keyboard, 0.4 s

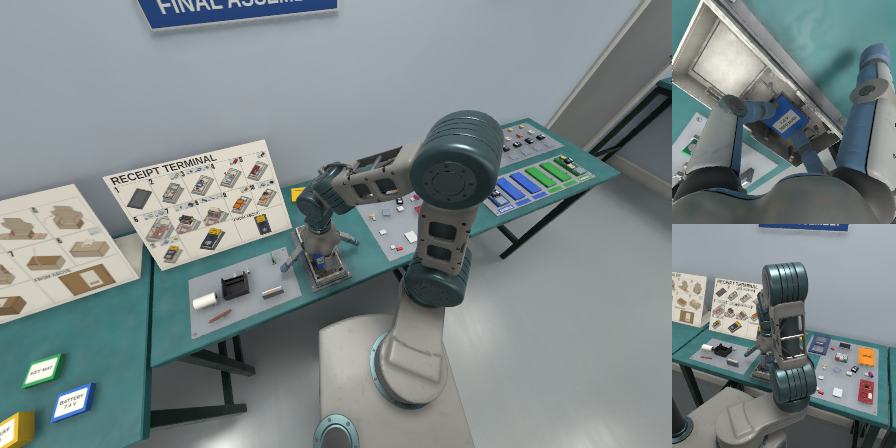R -42 641 348, 0 100 0, 39 0 -92, 37, tips 0 -29 157, 116 0 145, 0 28 157, -119 0 142. Base. Camera 676, 0 81 59, 100 0 0

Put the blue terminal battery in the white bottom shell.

> z9 thumb 0 -1 0 index 2 0 -2 middle 0 1 0
